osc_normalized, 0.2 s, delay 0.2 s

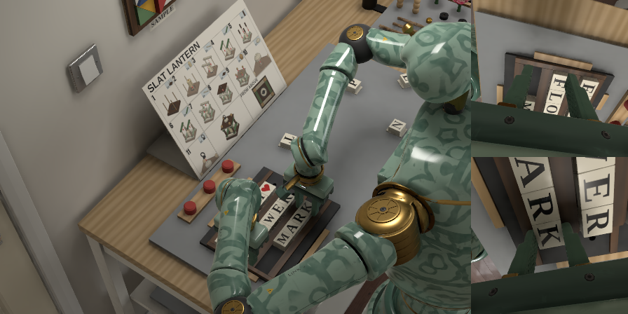R 342 57 50, 0 0 -100, 100 0 0, 33. L 368 290 122, 0 -1 -100, 100 -1 0, 44. Base. Camera -166 949 1457, 41 -50 -76, -81 -58 -5

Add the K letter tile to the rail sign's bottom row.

[0.002, 0.003, 0.001, 0.000, 0.000, 0.000, 0.20, 0.000, 0.000, 0.000, 0.000, 0.000, 0.000, 0.21, 0.000, 0.000, 0.000]
